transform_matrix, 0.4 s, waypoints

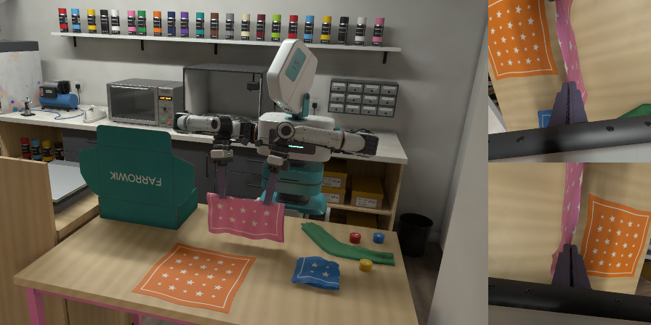R 518 -186 177, 25 12 -96, 97 1 25, 2. L 518 -19 177, 26 -12 -96, -97 0 -26, 2. Base. Camera 1783 224 747, -92 -24 -32, -27 96 4
right matrix: -0.040 0.967 0.252 0.518 0.992 0.009 0.123 -0.186 0.117 0.255 -0.960 0.177; gripper: 0.002
left matrix: -0.035 -0.965 0.259 0.518 -0.992 0.003 -0.123 -0.019 0.117 -0.261 -0.958 0.177; gripper: 0.002
base: 0.000 0.000 0.000

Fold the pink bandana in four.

right matrix: -0.039 0.967 0.250 0.540 0.993 0.009 0.118 -0.185 0.112 0.253 -0.961 0.176; gripper: 0.000
left matrix: -0.027 -0.965 0.260 0.539 -0.993 -0.004 -0.118 -0.020 0.115 -0.262 -0.958 0.177; gripper: 0.000
base: -0.021 0.000 0.000
